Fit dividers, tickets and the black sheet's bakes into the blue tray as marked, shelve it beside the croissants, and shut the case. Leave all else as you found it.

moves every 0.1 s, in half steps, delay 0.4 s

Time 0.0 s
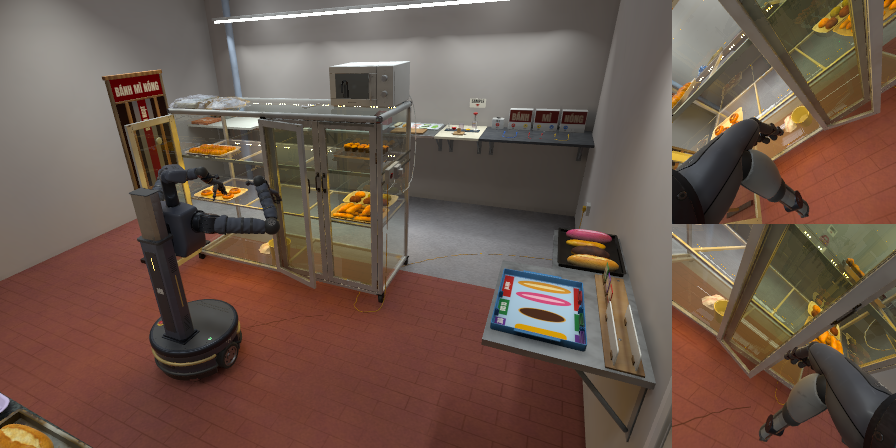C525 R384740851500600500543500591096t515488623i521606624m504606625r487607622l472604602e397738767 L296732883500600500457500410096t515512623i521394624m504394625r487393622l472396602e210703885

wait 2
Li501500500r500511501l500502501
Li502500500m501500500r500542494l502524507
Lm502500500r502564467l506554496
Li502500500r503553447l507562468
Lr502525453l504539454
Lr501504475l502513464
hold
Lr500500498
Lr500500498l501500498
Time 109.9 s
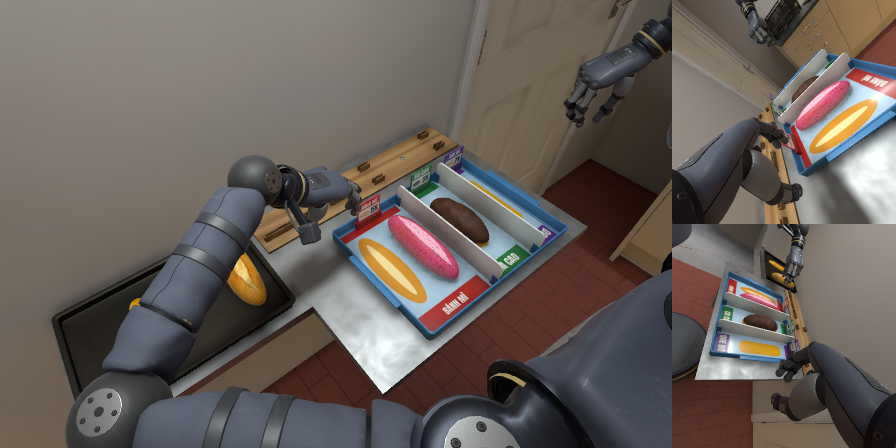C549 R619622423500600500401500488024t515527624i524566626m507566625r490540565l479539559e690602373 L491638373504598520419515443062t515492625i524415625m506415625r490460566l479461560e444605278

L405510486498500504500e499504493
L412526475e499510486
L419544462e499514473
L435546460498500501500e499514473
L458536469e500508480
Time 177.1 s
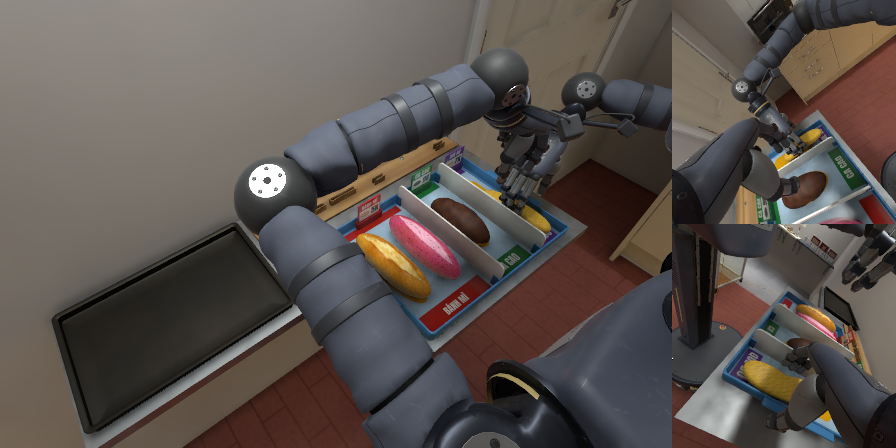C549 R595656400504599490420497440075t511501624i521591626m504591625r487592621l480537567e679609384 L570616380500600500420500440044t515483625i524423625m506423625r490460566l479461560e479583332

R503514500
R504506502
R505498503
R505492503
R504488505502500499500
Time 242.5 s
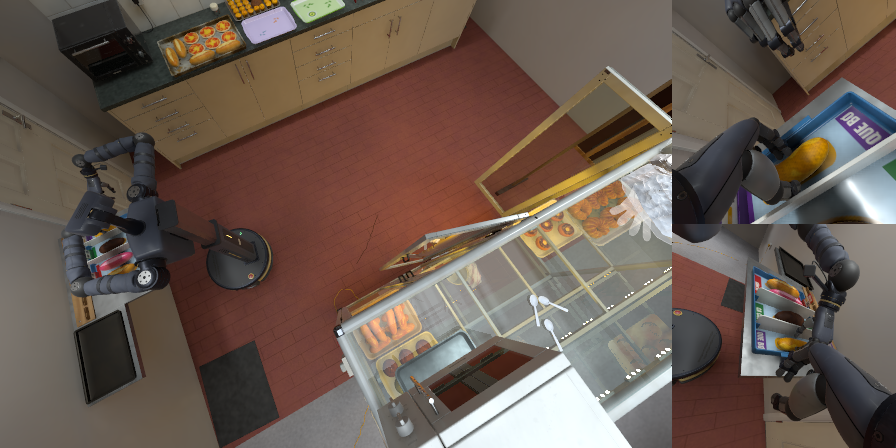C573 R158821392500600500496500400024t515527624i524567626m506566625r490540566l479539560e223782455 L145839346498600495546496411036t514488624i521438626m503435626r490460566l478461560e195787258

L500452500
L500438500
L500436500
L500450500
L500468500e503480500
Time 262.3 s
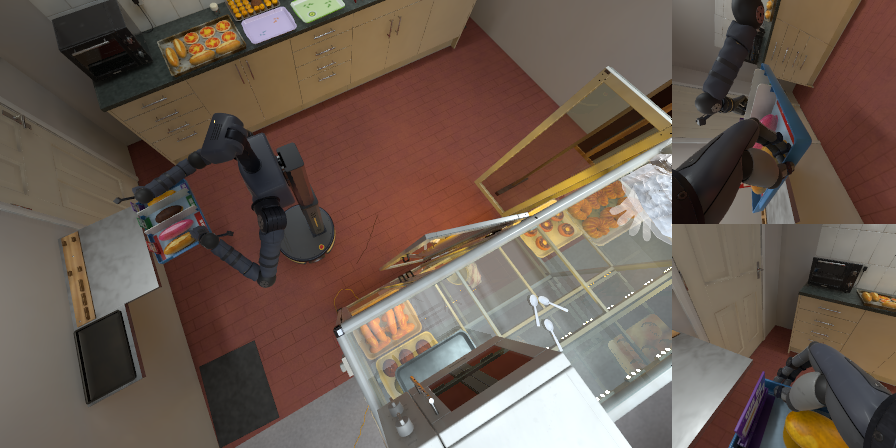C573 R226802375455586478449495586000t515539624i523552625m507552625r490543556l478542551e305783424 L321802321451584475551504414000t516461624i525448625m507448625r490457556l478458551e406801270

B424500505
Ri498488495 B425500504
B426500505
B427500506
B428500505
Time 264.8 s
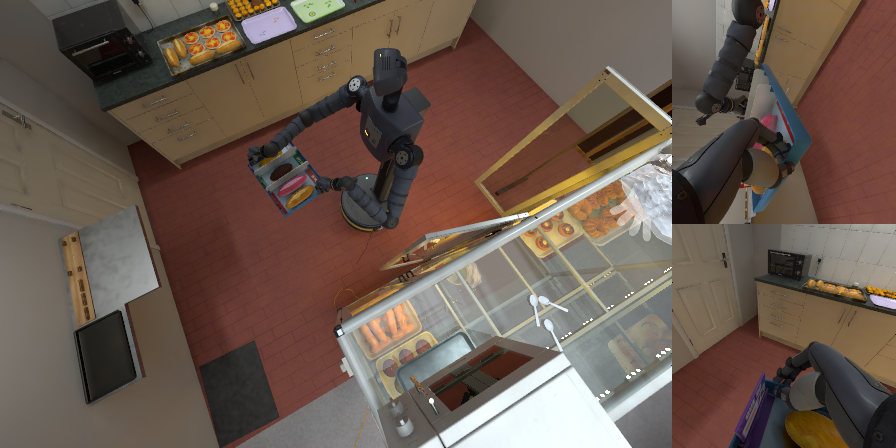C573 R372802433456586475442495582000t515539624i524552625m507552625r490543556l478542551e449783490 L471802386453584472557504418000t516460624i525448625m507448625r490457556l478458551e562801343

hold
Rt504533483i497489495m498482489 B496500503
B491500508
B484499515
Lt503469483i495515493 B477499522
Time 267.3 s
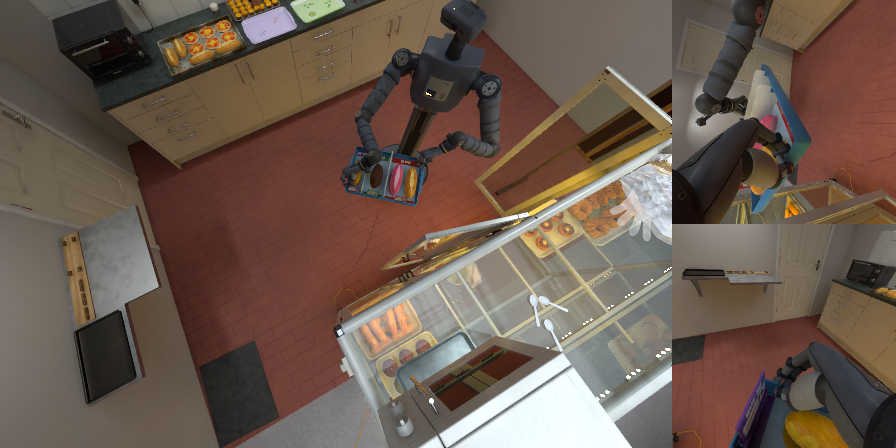C573 R511802395484586452403495524000t515539624i524552625m506552625r490543556l478542551e529783489 L616802425483584448597505476000t516460624i524447625m507448625r490457556l478458551e710801448

B441496554
R497496503 B445496551
B450497545
B455497539
R496498502 Lm498517489 B460498534
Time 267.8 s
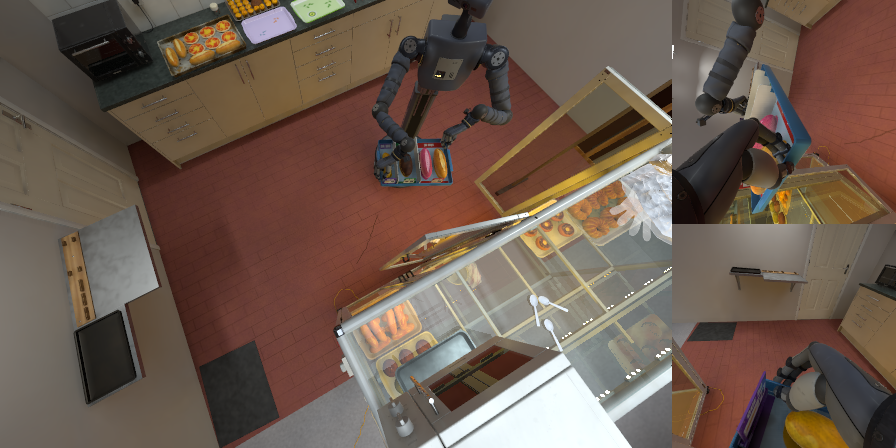C573 R557802405495586450400495500000t515539624i524552625m506552625r490543556l478542551e554783500 L652802458496584445600505499000t516460624i524447625m507448625r490457556l478458551e739801504

L497496500 B465498528
R496496502 B471499522
B478499516
R497498500 L499498499 B484499510
B490499507
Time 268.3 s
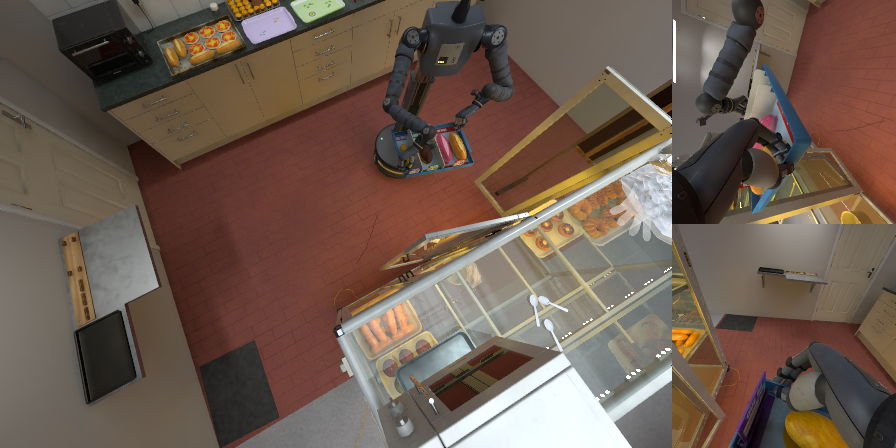C573 R588802418504586450402495483000t515539624i524552625m506552625r490543556l478542551e570783511 L673802486505584445599505516000t516460623i524447625m506448625r490457556l478458551e751801548

B498499504
B511499511
B526500527
R504500493 B540501547
L510502493 B547503557
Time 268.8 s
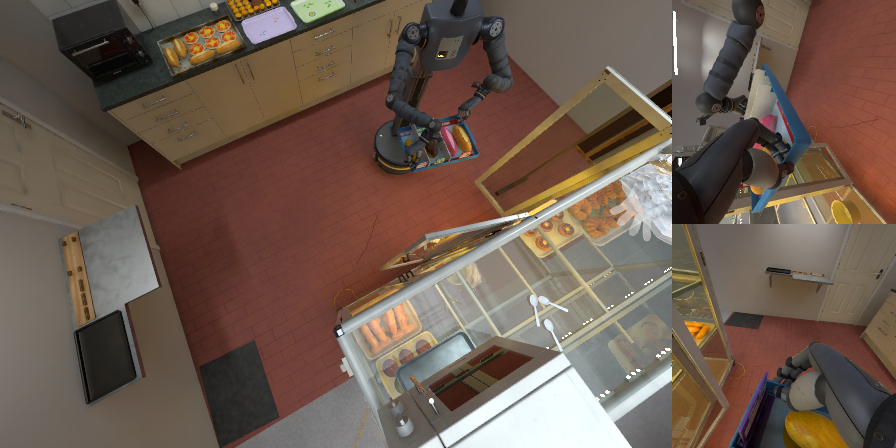C573 R597802424507586450403495478000t515539624i524552625m506552625r490543556l478542551e574783518 L678802497508584446598504521000t516460624i524448625m506448625r490457556l478458551e753801566

R514500494 B547503554
B539502545
R495488512 B525502529
B512501517
R485484522 B513501515
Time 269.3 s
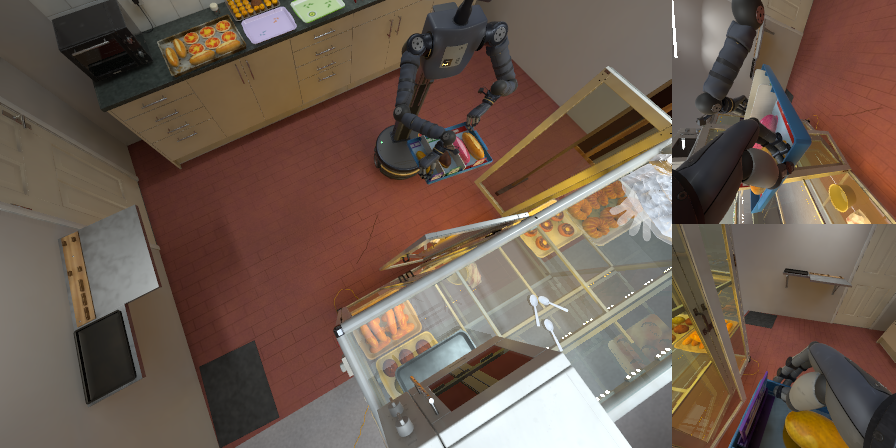C573 R621802401512586451405495468000t515539624i524552625m506552625r490543556l478542551e585783497 L693802483514584447595504532000t515460624i524448625m506448625r490457556l478458551e759801561

L491490522 B526502525
B540503539
R516510479 B547503546
Lt503469485m499518489 B547503543
B538502535
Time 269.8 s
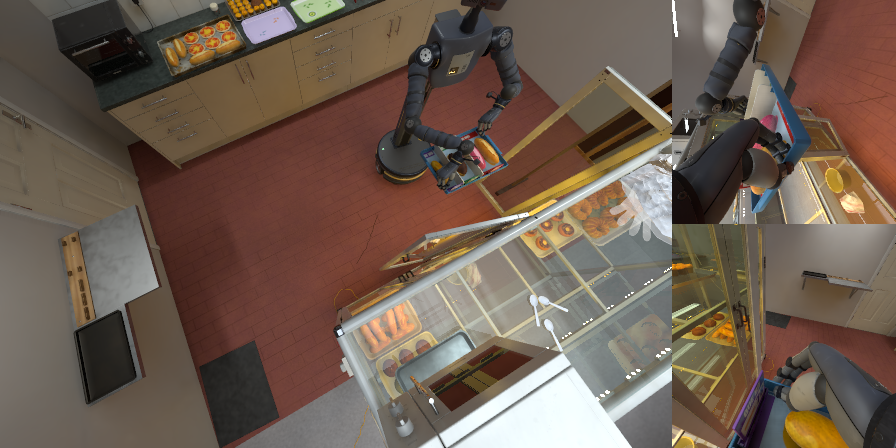C573 R640801390516586452409495460000t515539624i524552625m506552625r490543556l478542551e598783478 L705801477519584448592504540000t515460623i524447625m506447625r490457556l478458551e766801559

B523502520
hold
R472476539
hold
hold
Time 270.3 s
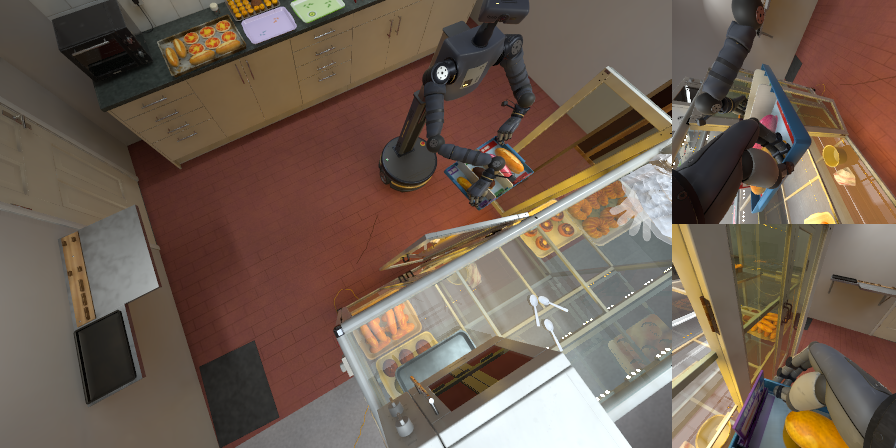C573 R679804366522587456415495447000t515539624i524552625m506552625r490543556l478542551e624783451 L731803462525585453585504553000t515460624i524448625m506448625r490457556l478458551e776801556

Ri498492496m499485489 Lt503472485i496517492m498521486
R525462512 Lt504472485m499519489
R529488486t506536482i498492497m499485490
Li493514494m498514493
hold
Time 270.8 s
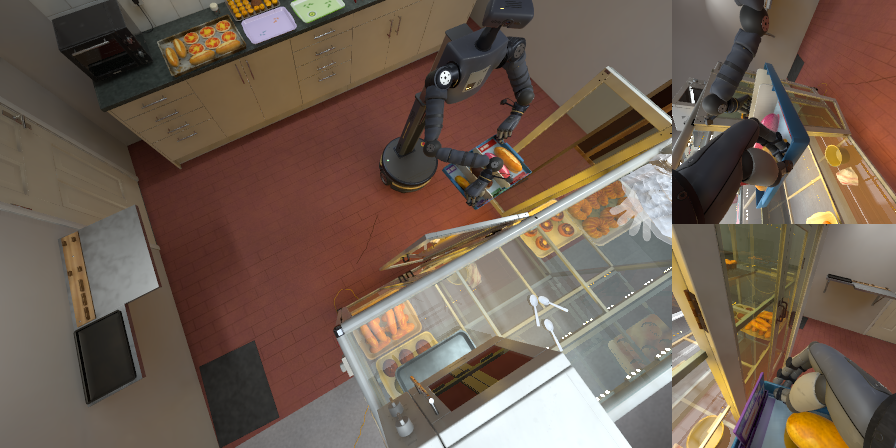C573 R675805368520588457414495449000t514537625i523550624m506550624r490543556l478542551e619786450 L729801465526583451584505553000t515458623i524445626m506445626r490457556l478458551e777802558

Ri497489495m499482488 Lt502469483i492515493
L492488514499500499500 B499500500
R491480524
hold
hold
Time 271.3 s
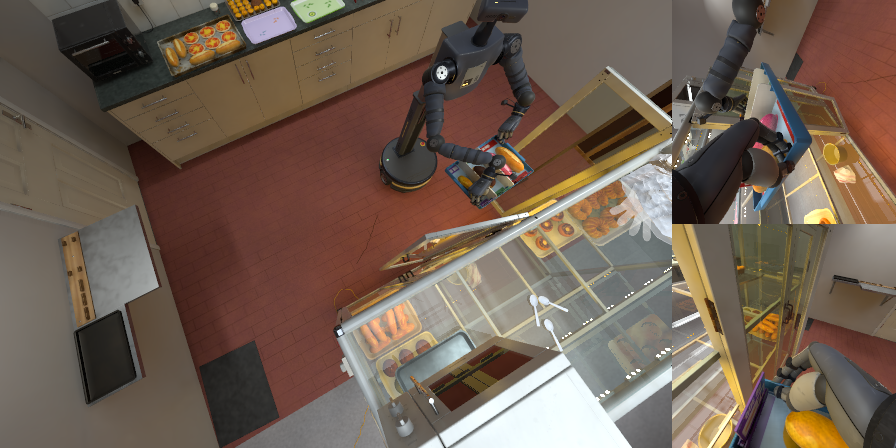C573 R680804366523587456416495446000t515539624i524552625m506552625r490543556l478542551e625783449 L732803462526584453584504554000t517459624i526446625m508446626r490457556l478458551e777801555

R505502491 L505502491
hold
R500500497
Lm497516491
R502486513499504499500 L510490509497502500500
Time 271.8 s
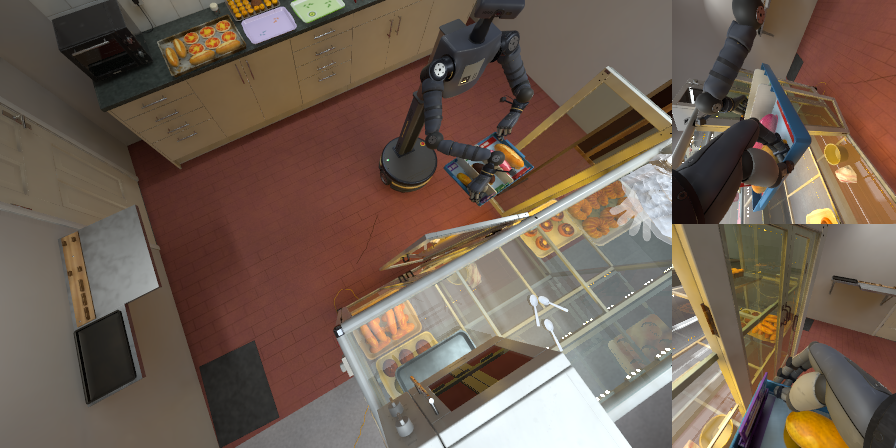C573 R679801370524586455416495446000t514539624i523552625m505552625r490543556l478542551e625783449 L730801467527583452584504554000t516459623i522446625m508446626r490457556l478458551e777801556

R519490509499508499500 L541494497497506500500
R538494505500510500500 L573500486499510499500
R550494508500512500500 L593502479499512499500
R544492511497512500500 L583498484497512500500t504469484m502515492
R527492512497510500500 L555494493497508500500
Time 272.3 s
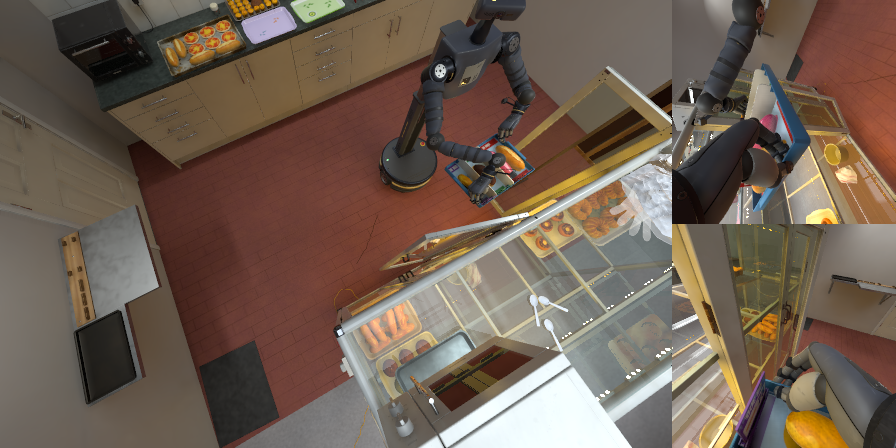C573 R680802369523586455415495448000t514539624i523552625m505552625r490543556l478542551e626783449 L732801465526583451585505553000t515459623i521446625m504446626r490457556l478458551e778801556

R510490509 L525494499499504499500
hold
L497496500500500500500t503469483i499515493
hold
hold
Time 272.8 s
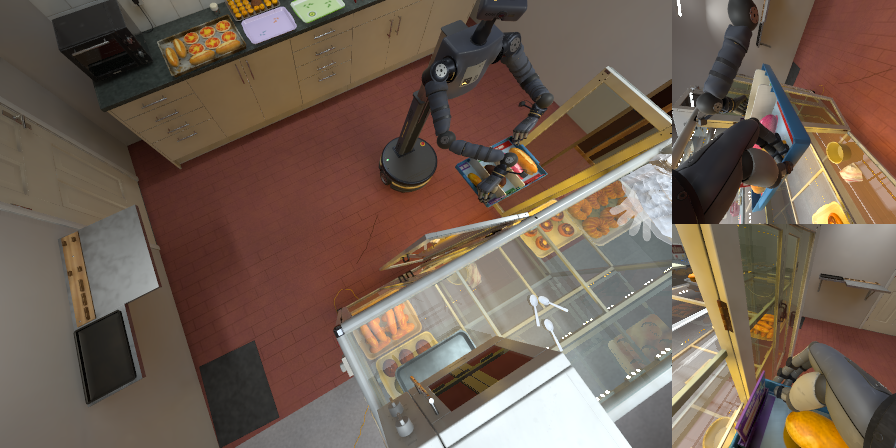C573 R690801370518586452410494456000t514539624i523552625m505552625r490543556l478542551e639780450 L752802460521583448590505544000t514459623i521447625m503446626r490457556l478458551e785794563

Li496513494 B503500500
B509500500
B518500499
R503500497 B528500498
B537500497
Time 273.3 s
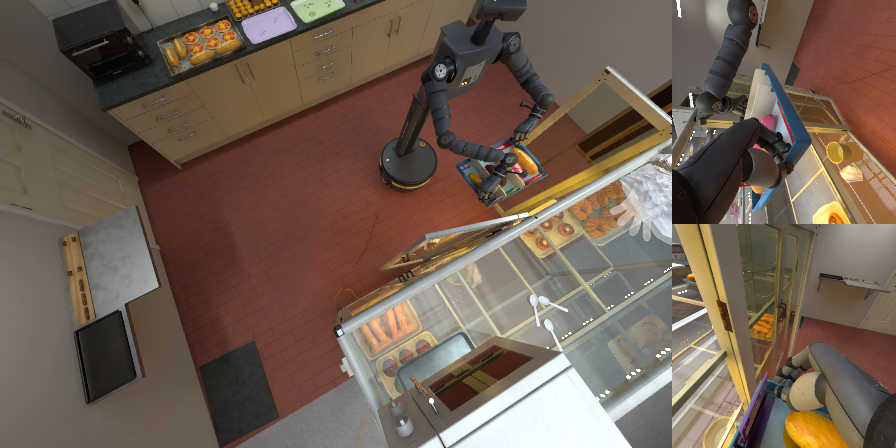C573 R690801370518586452410494456000t514539624i523552625m505552625r490543556l478542551e639780450 L752802460521583448590505544000t515460624i525447625m504447626r490457556l478458551e785794563

B544500496
B550499496
B556499497
B561499499
B564500500
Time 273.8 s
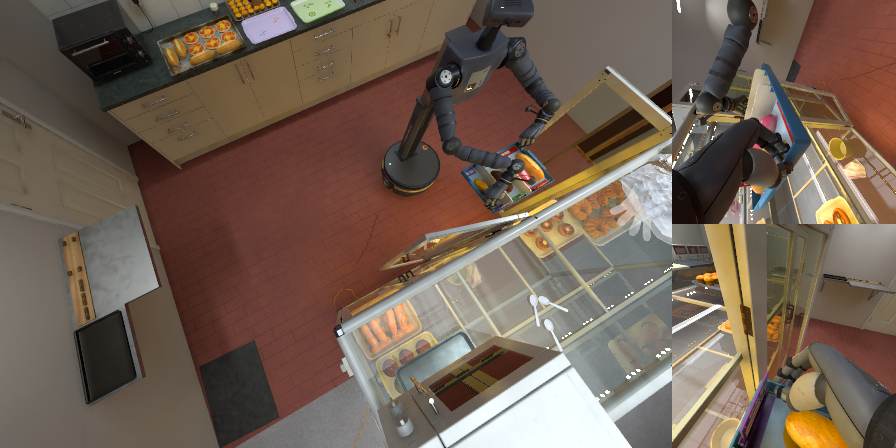C573 R696801360519585452411494455000t514539624i523552625m505552625r490543556l478542551e646780439 L758802451522583448589505545000t515459623i523447625m503447626r490457556l478458551e790794553

B566500500
R500496503 Lt501469483 B567499500
B567499500
B564500501
B561500502
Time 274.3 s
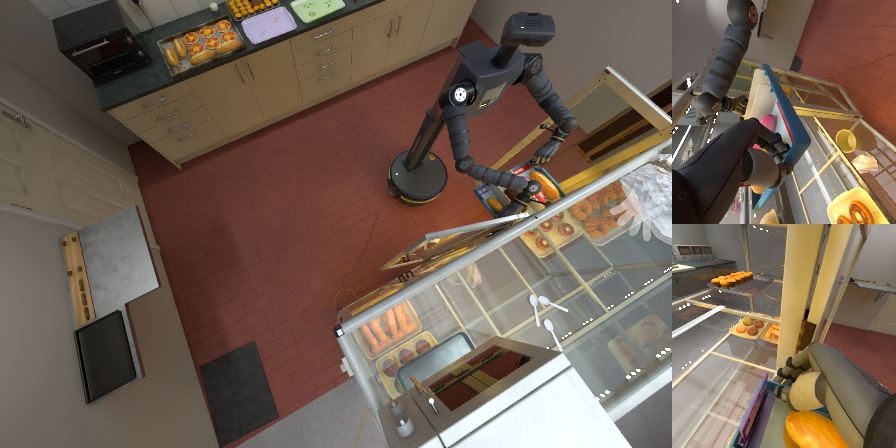C573 R711801329519586452411494456000t514539624i523552625m505552625r490543556l478542551e659780412 L773802419521583448590505544000t515459623i523447625m503447626r490457556l478458551e804794525

B556500501
B551500500
B544500501
B536500500
B527500500
